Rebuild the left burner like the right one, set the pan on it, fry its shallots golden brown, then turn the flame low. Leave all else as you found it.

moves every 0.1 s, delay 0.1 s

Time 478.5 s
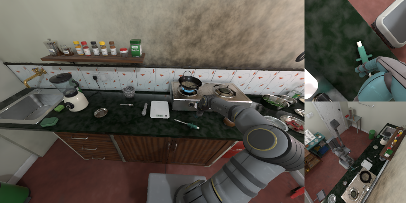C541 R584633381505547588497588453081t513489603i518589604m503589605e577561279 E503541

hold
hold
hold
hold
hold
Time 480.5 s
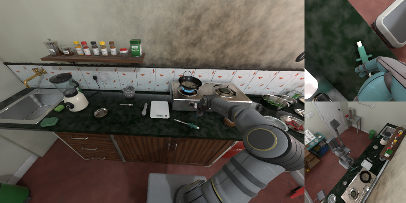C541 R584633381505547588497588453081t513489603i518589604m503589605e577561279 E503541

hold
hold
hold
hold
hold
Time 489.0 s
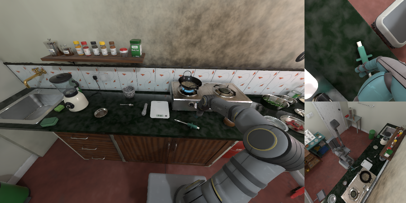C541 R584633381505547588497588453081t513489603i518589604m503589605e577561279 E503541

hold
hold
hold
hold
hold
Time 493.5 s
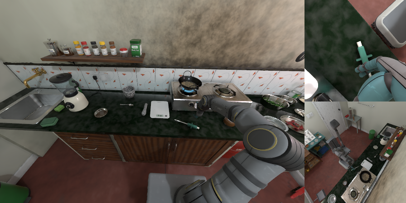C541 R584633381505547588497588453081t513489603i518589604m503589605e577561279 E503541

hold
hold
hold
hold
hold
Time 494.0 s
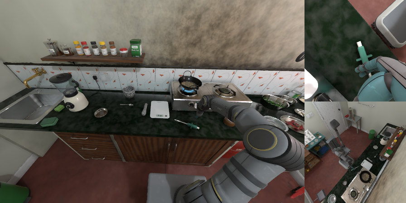C541 R584633381505547588497588453081t513489603i518589604m503589605e577561279 E503541

hold
hold
hold
hold
hold
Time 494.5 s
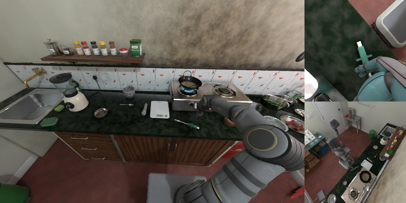C541 R584633381505547588497588453081t513489603i518589604m503589605e577561279 E503541

hold
hold
hold
hold
hold
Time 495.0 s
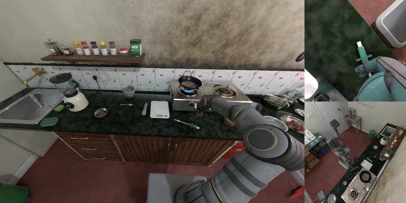C541 R584633381505547588497588453081t513489603i518589604m503589605e577561279 E503541

hold
hold
hold
hold
hold
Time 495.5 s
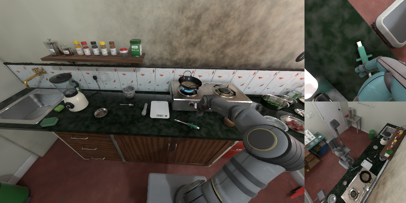C541 R584633381505547588497588453081t513489603i518589604m503589605e577561279 E503541

hold
hold
hold
hold
hold
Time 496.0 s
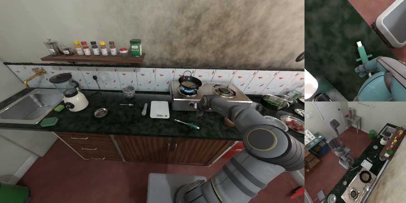C541 R584633381505547588497588453081t513489603i518589604m503589605e577561279 E503541

hold
hold
hold
hold
hold
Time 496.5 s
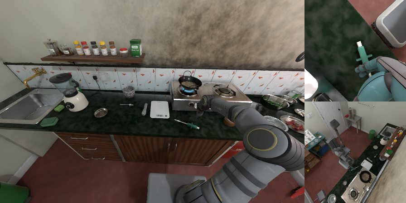C541 R584633381505547588497588453081t513489603i518589604m503589605e577561279 E503541

hold
hold
hold
hold
hold
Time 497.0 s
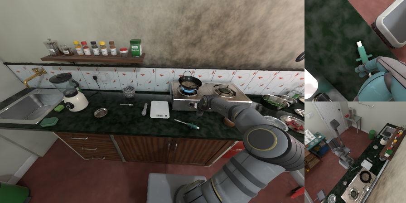C541 R584633381505547588497588453081t513489603i518589604m503589605e577561279 E503541

hold
hold
hold
hold
hold
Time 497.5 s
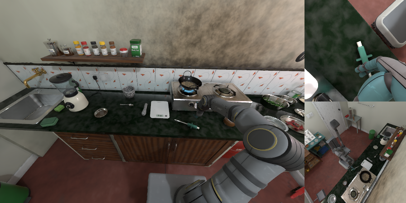C541 R584633381505547588497588453081t513489603i518589604m503589605e577561279 E503541

hold
hold
hold
hold
hold
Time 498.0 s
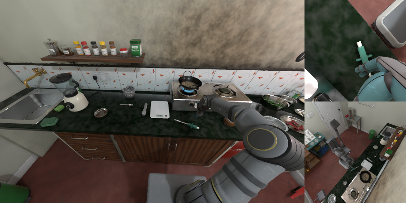C541 R584633381505547588497588453081t513489603i518589604m503589605e577561279 E503541

hold
hold
hold
hold
hold
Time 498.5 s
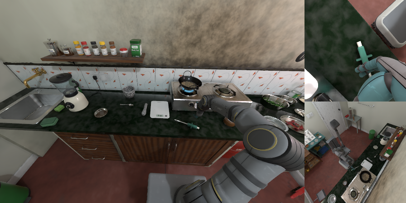C541 R584633381505547588497588453081t513489603i518589604m503589605e577561279 E503541

hold
hold
hold
hold
hold
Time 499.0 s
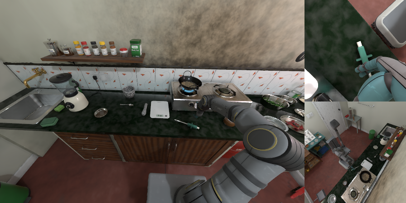C541 R584633381505547588497588453081t513489603i518589604m503589605e577561279 E503541

hold
hold
hold
hold
hold
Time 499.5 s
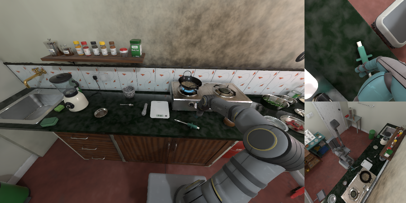C541 R584633381505547588497588453081t513489603i518589604m503589605e577561279 E503541

hold
hold
hold
hold
hold
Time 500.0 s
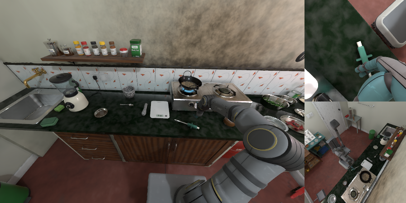C541 R584633381505547588497588453081t513489603i518589604m503589605e577561279 E503541

hold
hold
hold
hold
hold
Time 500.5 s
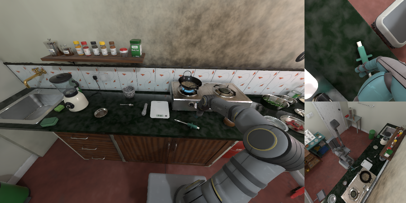C541 R584633381505547588497588453081t513489603i518589604m503589605e577561279 E503541

hold
hold
hold
hold
hold
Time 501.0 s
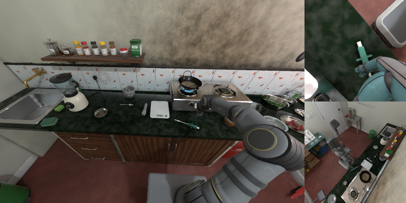C541 R584633381505547588497588453081t513489603i518589604m503589605e577561279 E503541

hold
hold
hold
hold
hold
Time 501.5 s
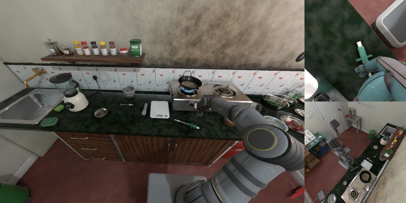C541 R584633381505547588497588453081t513489603i518589604m503589605e577561279 E503541

hold
hold
hold
hold
hold
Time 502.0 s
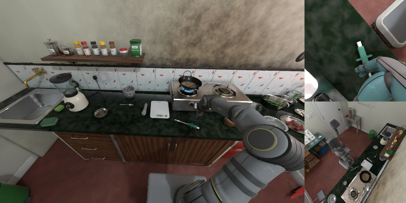C541 R584633381505547588497588453081t513489603i518589604m503589605e577561279 E503541

hold
hold
hold
hold
hold
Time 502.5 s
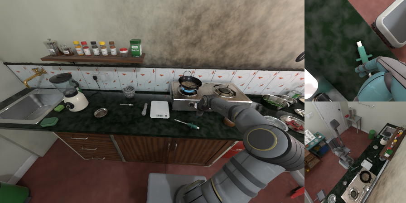C541 R584633381505547588497588453081t513489603i518589604m503589605e577561279 E503541

hold
hold
hold
hold
hold
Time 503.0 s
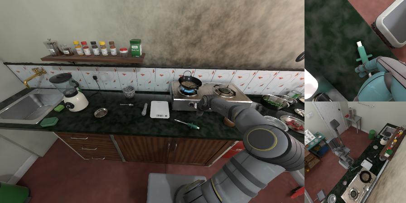C541 R584633381505547588497588453081t513489603i518589604m503589605e577561279 E503541

hold
hold
hold
hold
hold
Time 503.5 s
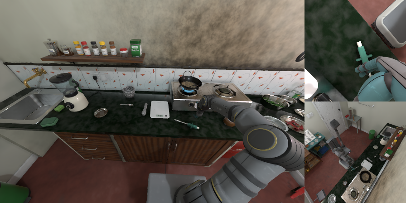C541 R584633381505547588497588453081t513489603i518589604m503589605e577561279 E503541

hold
hold
hold
hold
hold
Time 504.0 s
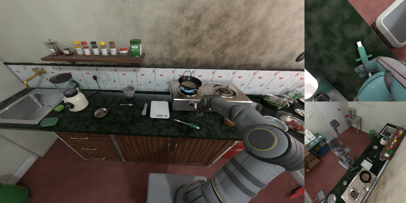C541 R584633381505547588497588453081t513489603i518589604m503589605e577561279 E503541

hold
hold
hold
hold
hold
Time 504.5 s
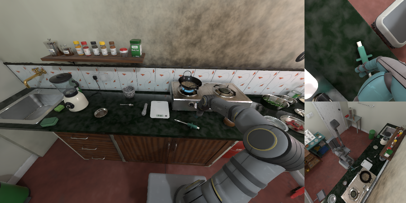C541 R584633381505547588497588453081t513489603i518589604m503589605e577561279 E503541

hold
hold
hold
hold
hold
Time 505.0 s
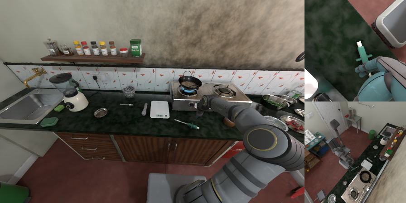C541 R584633381505547588497588453081t513489603i518589604m503589605e577561279 E503541

hold
hold
hold
hold
hold
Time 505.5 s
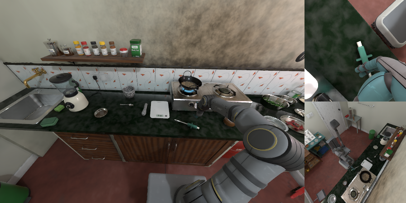C541 R584633381505547588497588453081t513489603i518589604m503589605e577561279 E503541

hold
hold
hold
hold
hold
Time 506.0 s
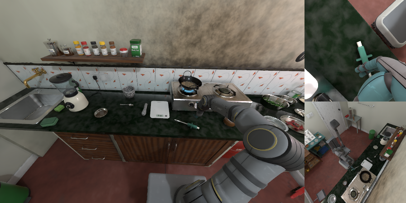C541 R584633381505547588497588453081t513489603i518589604m503589605e577561279 E503541

hold
hold
hold
hold
hold
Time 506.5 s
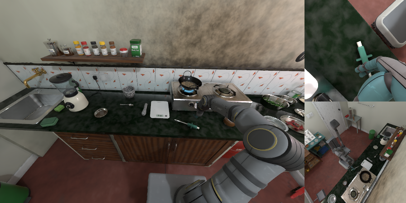C541 R584633381505547588497588453081t513489603i518589604m503589605e577561279 E503541

hold
hold
hold
hold
hold
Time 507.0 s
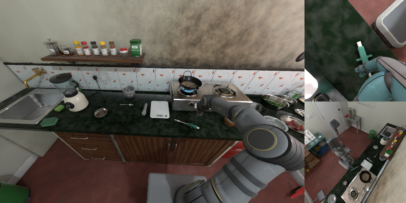C541 R584633381505547588497588453081t513489603i518589604m503589605e577561279 E503541

hold
hold
hold
hold
hold
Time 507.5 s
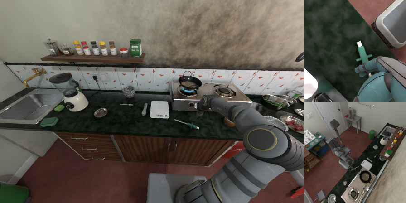C541 R584633381505547588497588453081t513489603i518589604m503589605e577561279 E503541

hold
hold
hold
hold
hold
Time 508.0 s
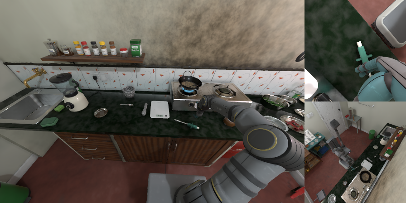C541 R584633381505547588497588453081t513489603i518589604m503589605e577561279 E503541

hold
hold
hold
hold
hold
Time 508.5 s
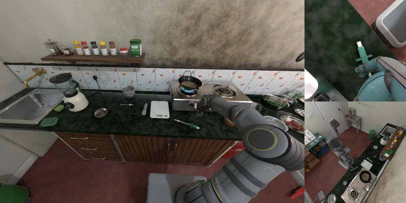C541 R584633381505547588497588453081t513489603i518589604m503589605e577561279 E503541

hold
hold
hold
hold
hold
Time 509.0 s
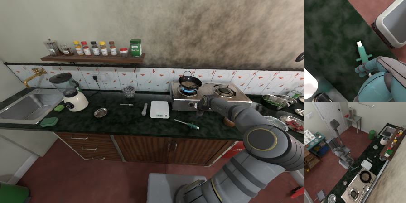C541 R584633381505547588497588453081t513489603i518589604m503589605e577561279 E503541

hold
hold
hold
hold
hold
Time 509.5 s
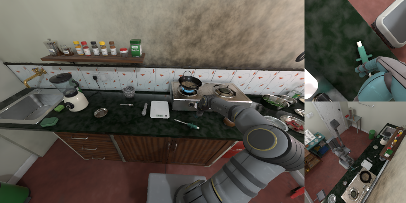C541 R584633381505547588497588453081t513489603i518589604m503589605e577561279 E503541

hold
hold
hold
hold
hold
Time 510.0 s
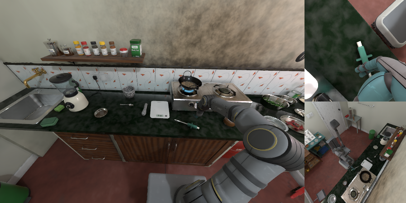C541 R584633381505547588497588453081t513489603i518589604m503589605e577561279 E503541

hold
hold
hold
hold
hold
